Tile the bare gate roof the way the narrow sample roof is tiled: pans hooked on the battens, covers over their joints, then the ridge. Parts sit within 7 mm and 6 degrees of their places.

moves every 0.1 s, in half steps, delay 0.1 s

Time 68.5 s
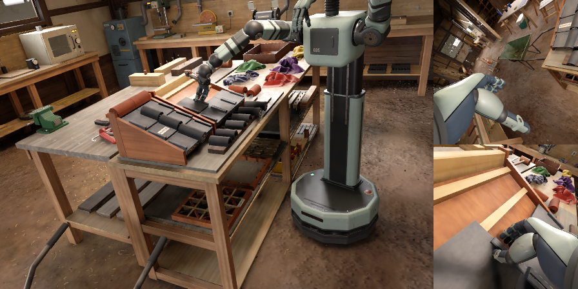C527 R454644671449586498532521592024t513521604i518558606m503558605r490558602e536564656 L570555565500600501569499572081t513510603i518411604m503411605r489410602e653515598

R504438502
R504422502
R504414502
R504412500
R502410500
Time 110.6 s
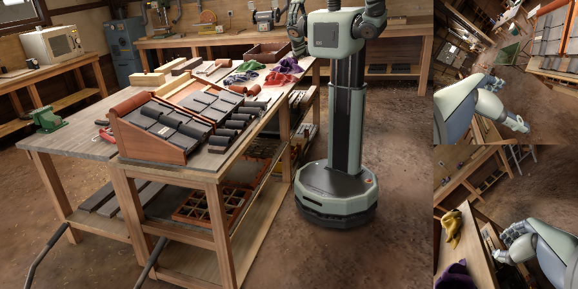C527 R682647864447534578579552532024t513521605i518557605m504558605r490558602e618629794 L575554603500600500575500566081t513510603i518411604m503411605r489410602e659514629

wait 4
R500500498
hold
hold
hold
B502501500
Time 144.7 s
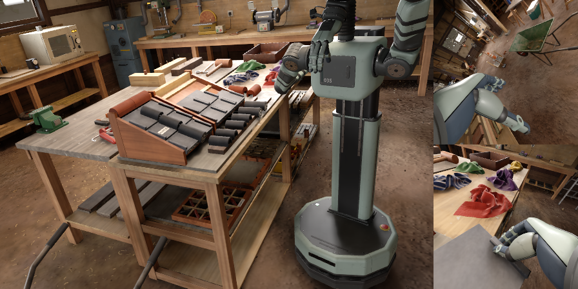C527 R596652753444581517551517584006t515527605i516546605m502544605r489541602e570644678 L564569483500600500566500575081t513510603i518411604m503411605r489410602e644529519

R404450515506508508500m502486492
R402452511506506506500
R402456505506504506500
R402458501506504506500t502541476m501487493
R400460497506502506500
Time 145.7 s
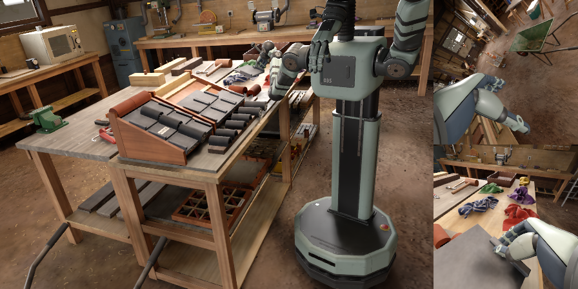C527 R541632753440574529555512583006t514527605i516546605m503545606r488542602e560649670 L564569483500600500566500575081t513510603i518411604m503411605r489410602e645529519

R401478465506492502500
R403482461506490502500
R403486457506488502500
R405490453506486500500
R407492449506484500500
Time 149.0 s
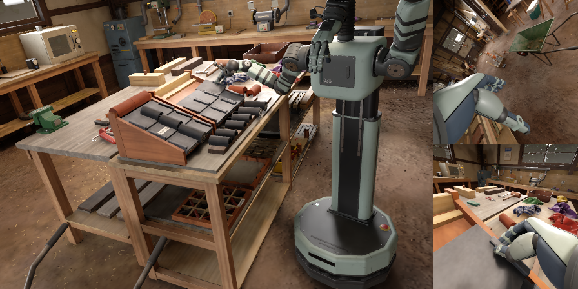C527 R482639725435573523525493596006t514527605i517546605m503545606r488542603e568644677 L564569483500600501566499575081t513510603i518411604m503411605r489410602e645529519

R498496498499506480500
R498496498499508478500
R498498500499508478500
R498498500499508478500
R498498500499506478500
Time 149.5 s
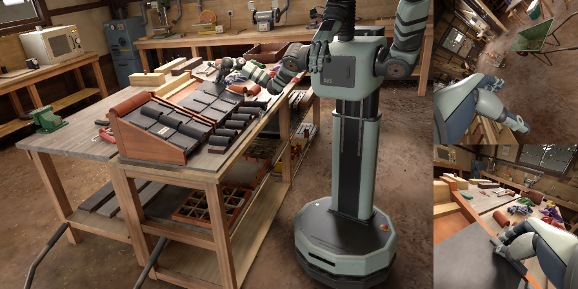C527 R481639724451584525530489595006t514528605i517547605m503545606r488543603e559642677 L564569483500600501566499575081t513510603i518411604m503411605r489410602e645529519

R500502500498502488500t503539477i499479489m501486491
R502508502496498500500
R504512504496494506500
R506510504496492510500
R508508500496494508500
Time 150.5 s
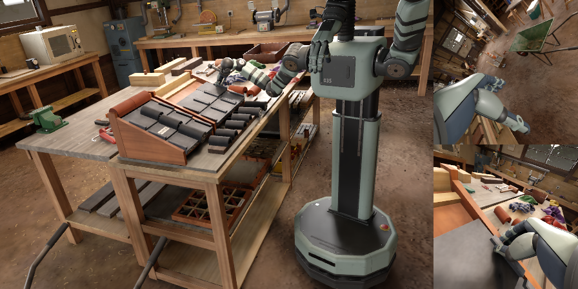C527 R482643724453586519525492596005t515528604i517548606m503545606r488541603e558645674 L564569483500600500566499575081t513510603i518411604m503411605r489410602e645529519

hold
R502500500t499521492i500488495m501493496r502496498
Rt501500500i499500500m500499500r500499500
Rt500499500i500501500m500501500r500501500
Ri499501500
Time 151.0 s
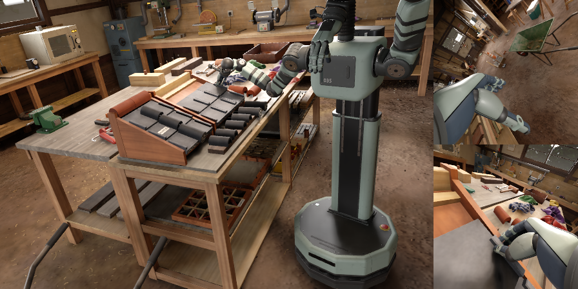C527 R483643724453586519525492596007t515527605i518548606m503545606r488542603e558645674 L564569483500600501566499575081t513510603i518411604m503411605r489410602e645529519

Rt500500499i500501500m500502500r500501499
Ri500501500m500502500r500502500
Rt500497499i500505499m500507500r500505500
Rt499494500i500507500m500512500r500510500
Rt498493500i500508500m500514499r501513500
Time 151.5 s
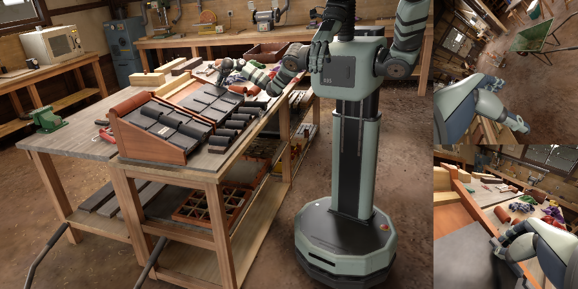C527 R483643724453586519525492596011t515525604i517550606m503547605r488545603e558645674 L564569483500600501566499575081t513510603i518411604m503411605r489410602e645529519

Rt498497500m500514499
Rt498500500m500508499r501507500
Ri501500500m500500501
Rm500495501
hold
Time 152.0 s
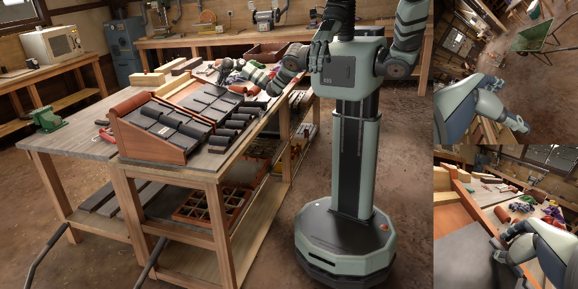C527 R483643724453586519525492596028t513520604i517558606m503563605r489558602e558645674 L564569483500600500566499575081t513510603i518411604m503411605r489410602e645529519

Rm500495500
Rm500495499
Rm500494499
R502494500
R502482500500500500500m500494499
R506470500m501500500
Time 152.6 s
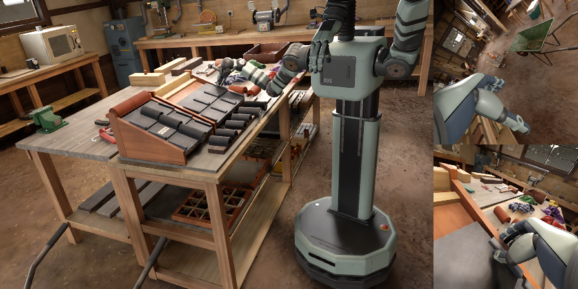C527 R483643724454586520525492596024t513520604i518557606m503557605r489559602e558645674 L564569483500600501566499575081t513510603i518411604m503411605r489410602e645529519

R512470504500502500500m500502500
R526478511500504500500
R545488519500508500500
R569500528498510500500
R589508537498510500500
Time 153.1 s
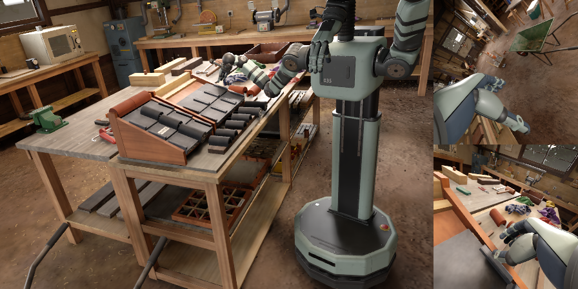C527 R488637726454586521528492596024t513520604i518557606m503557605r489559602e556645673 L564569483500600501566499575081t513510603i518411604m503411605r489410602e645529519

R601510539498510500500
R609514539498510500500
R609516535498510502500
R609518533498508502500
R609520531498508502500
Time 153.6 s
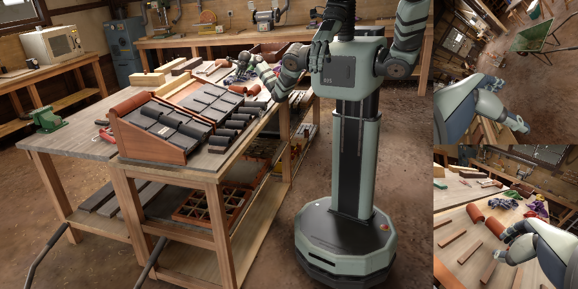C527 R514640737456587523537494593024t513520604i518557606m503557605r489559602e564652668 L564569483500600501566499575081t513510603i518411604m503411605r489410602e645529519

R611522529498506502500
R609522525496506502500
R609524523496506502500
R611524521496504502500
R614526517496502502500
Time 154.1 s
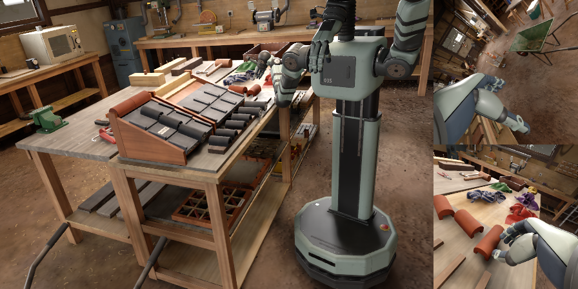C527 R542646744455586523542498591024t513520604i518557606m503557605r489559602e566657662 L564569483500600501566499575081t513510603i518411604m503411605r489410602e644529519

R614526513496502504500
R614528511496502504500
R614530507494502502500
R614530503494502502500
R614530499494500504500
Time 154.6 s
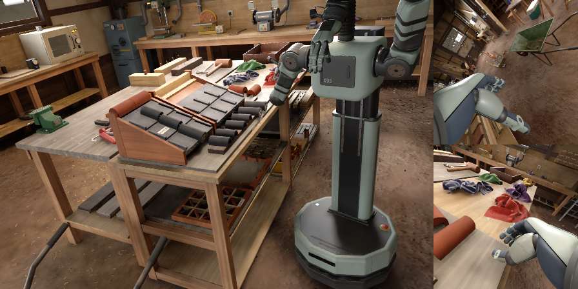C527 R572654748453586520543503590024t513520604i518557606m503557605r489559602e560653665 L564569483500600501566499575081t513510603i518411604m503411605r489410602e644529519

R614530495494498506500
R612532491492498506500
R610534487492496506500
R609532483492496506500
R599530481494496506500
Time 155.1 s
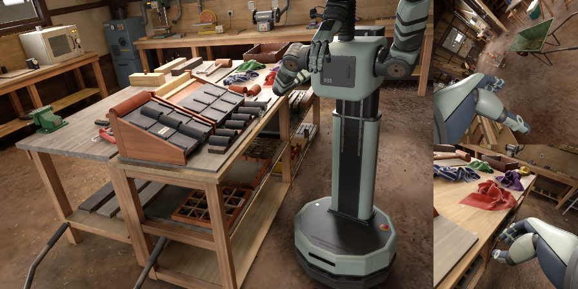C527 R601663747448584513540511591024t513520604i518557606m503557605r489559602e568645677 L564569483500600501566499575081t513510603i518411604m503411605r489410602e644529519

R579524480494496506500
R552516484496496504500
R528508489498496502500
R512504494498498500500
hold
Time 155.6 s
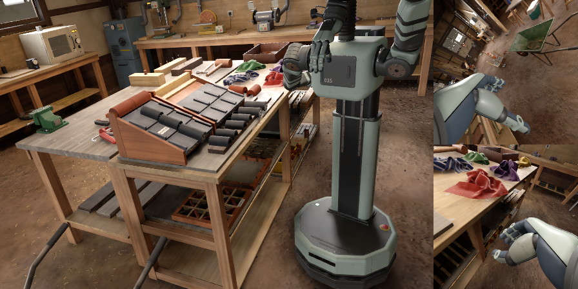C527 R619668743443582507535517592024t513520604i518557606m503557605r489559602e582641680 L564568483500600500566500575081t513510603i518411604m503411605r489410602e644529519

hold
hold
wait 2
R498502498
hold
hold
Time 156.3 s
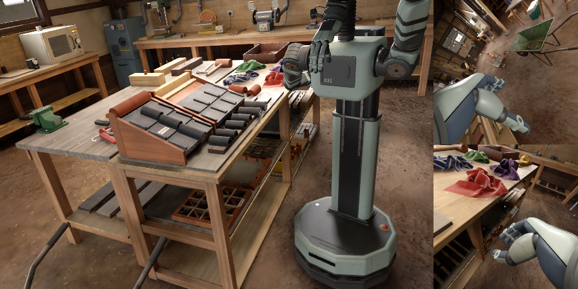C527 R619668743444582506535517592024t513520604i518557606m503557605r489559602e582641680 L564568483500600500566500575081t513510603i518411604m503411605r489410602e644529519

hold
R502500500 L502502500
R502506500e494510498 L502506500e500508500
R500514500e494518498 L502514498e500516500
R498522500e496524500 L500522498e500524500
R500528500e500528500 L500530498e500530502
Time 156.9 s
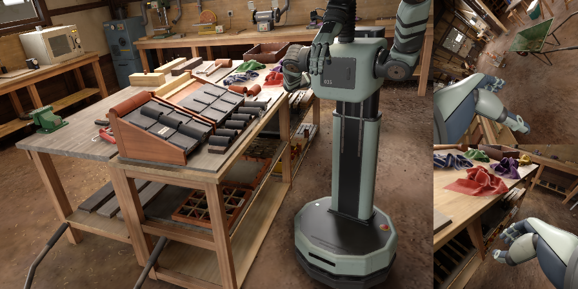C527 R619671743444582506536517592024t513520604i518557606m503557605r489559602e581643679 L564571483500600500566500575081t513510603i518411604m503411605r489410602e645531519

R502536498e500536500 L502536500e500538502
R502542498e500542500 L502542500e500542500
R502548500e502546498 L502548500e502544496
R500550500e502548496 L500554498e502544494
R500548498e502546496 L500550498e502544496
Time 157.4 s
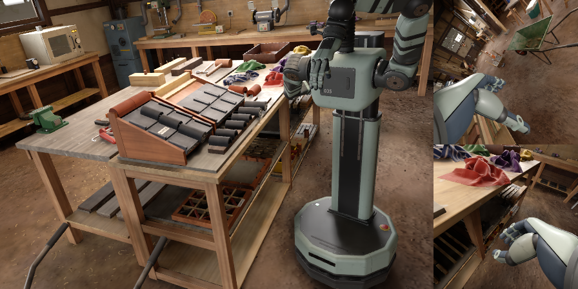C527 R619682743444582506535517592024t513520604i518557606m503557605r489559602e582654679 L564582483500600500566500575081t513510603i518411604m503411605r489410602e645541519

R502542498e500542500 L502542498e500542500
R502540500e500542500 L502540498e500542502
R500540500e500542500 L502540498e500542500
R500542500e500542500 L500542500e500542500
R502542500e500542500 L500544500e500542500
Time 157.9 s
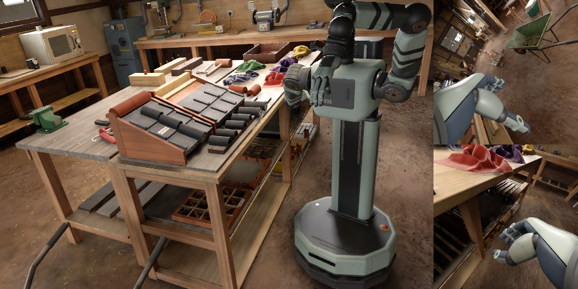C527 R619694743444582506535517592024t513520604i518557606m503557605r489559602e582665679 L564594483500600500566500575081t513510603i518411604m503411605r489410602e645552518

R502540498e500542500 L502542498e500542500
R500542498e500542500 L502542498e500542500
R500540500e500542500 L502540500e500542500
R500540500e500542500 L502540500e500542502
R502540500e500542500 L500542500e500542500
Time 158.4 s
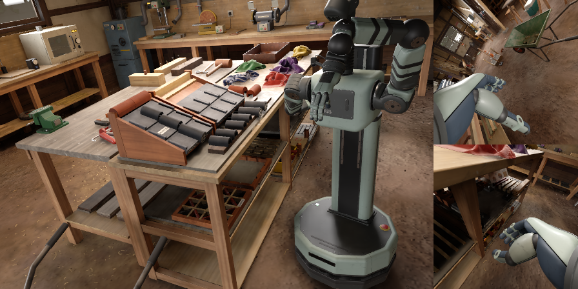C527 R619706743444582506536517592024t513520604i518557606m503557605r489559602e582677679 L564606483500600500566500575081t513510603i518411604m503411605r489410602e645564518

R502540500e500542500 L500542498e498542500
R500540498e500542500 L500540498e498542500
R500542498e500542500 L502542498e500542500
R500540500e500542500 L502542500e500542500
R502542500e500542500 L502542500e500542500
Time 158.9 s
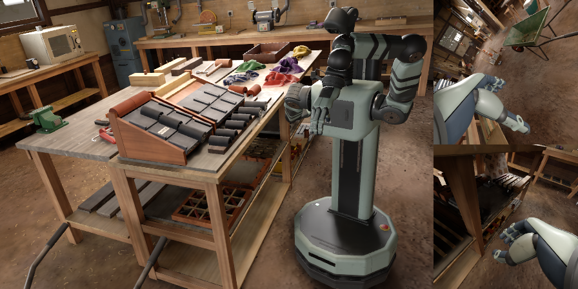C527 R619717743444582506536517592024t513520604i518557606m503557605r489559602e582688679 L564617483500600501566499575081t513510603i518411604m503411605r489410602e645575518

R502540500e500542500 L500540500e500542502
R500542500e500542500 L500540498e500542500
R500542500e500542500 L502542498e500542500
R500542498e500542500 L502544500e500542500
R500540498e500542500 L502540500e500542500
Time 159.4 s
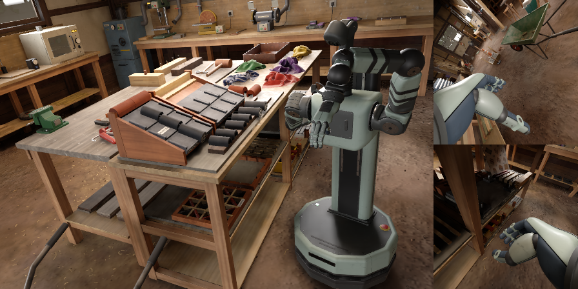C527 R619728743444582506535517592024t513520604i518557606m503557605r489559602e582700679 L564628483500600500566499575081t513510603i518411604m503411605r489410602e645586518

R500542500e500542500 L500542500e500542500
R502540500e500542500 L500542498e500542500
R502540500e500542500 L500540498e500542500
R500540500e500542500 L502540500e500542500
R500540500e500542500 L502542500e500542500
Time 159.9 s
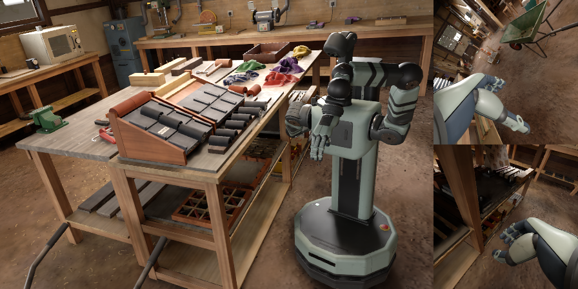C527 R619740743444582506535517592024t513520604i518557606m503557605r489559602e582711679 L564639483500600500566500575081t513510603i518411604m503411605r489410602e645598518

R500542498e500542500 L502542498e500542500
R500538500e500540502 L500540498e500540502
R500534500e498538504 L500534500e498540504
R502526500e498532506 L500526500e496536506
R502518500e498524504 L500518500e498526504
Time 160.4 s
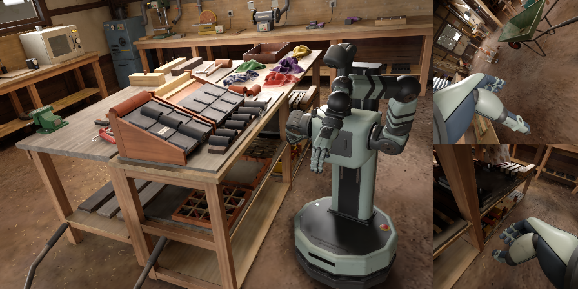C527 R619750743444582506535517592024t513520604i518557606m503557605r489559602e582722679 L564650483500600500566500575081t513510603i518411604m503411605r489410602e645609519

R500510500e498512502 L502512500e500514500
hold
hold
hold
R500504500 L500504498
R500510500e500510500 L500510498e500508500
